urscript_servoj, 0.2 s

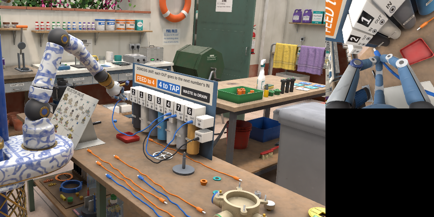R joints -14 16 0 118 -51 -6 -133, 616 163 249, 72 27 -64, -61 -22 -77, 2, tips 0 -7 145, 9 4 147, -10 4 147. Torso joints 516. Base. Camera -475 -1553 741, 61 75 -26, 78 -62 4
servoj([-0.2448, 0.2870, 0.0058, 2.0514, -0.8939, -0.1042, -2.3144])
rq_move(251)
set_thumb([0.000, -0.007, 0.145])
set_index([0.009, 0.004, 0.147])
set_middle([-0.010, 0.004, 0.147])
set_torso([0.516])
set_base([0.000, 0.000, 0.0000])

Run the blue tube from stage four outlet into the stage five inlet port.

servoj([-0.5760, 0.2912, -0.4081, 2.0827, -0.6115, -0.1397, -2.4498])
rq_move(255)
set_thumb([0.000, -0.005, 0.144])
set_index([0.002, 0.002, 0.143])
set_middle([-0.002, 0.001, 0.143])
set_base([0.000, 0.000, -0.0001])
